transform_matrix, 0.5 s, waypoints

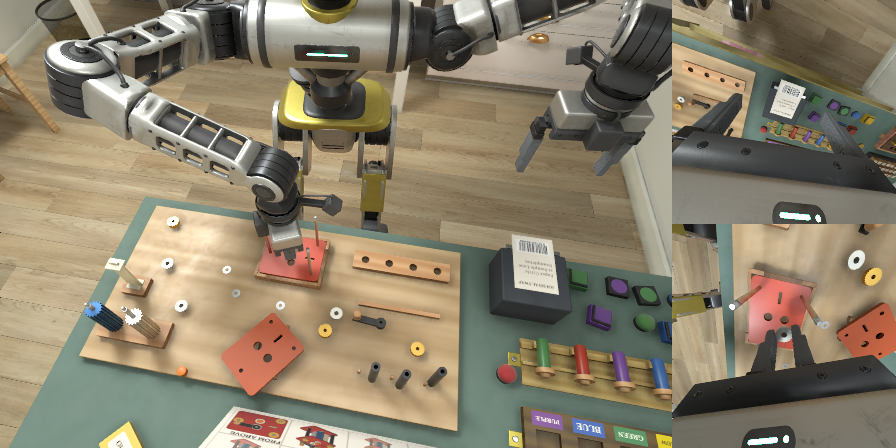R 406 -53 98, 0 0 -100, 95 31 0, 22. L 329 379 271, 0 0 -100, 0 100 0, 110. Base. Camera 758 60 742, -53 -4 -84, -7 100 0
right matrix: -0.310 0.951 -0.004 0.406 0.951 0.310 0.001 -0.053 0.002 -0.004 -1.000 0.098; gripper: 0.022
left matrix: -1.000 -0.001 0.000 0.329 -0.001 1.000 0.000 0.379 0.000 0.000 -1.000 0.271; gripper: 0.110
base: 0.000 0.000 0.000

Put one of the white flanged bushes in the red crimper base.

right matrix: -0.260 0.966 -0.004 0.405 0.966 0.260 0.001 -0.054 0.002 -0.004 -1.000 0.065; gripper: 0.009
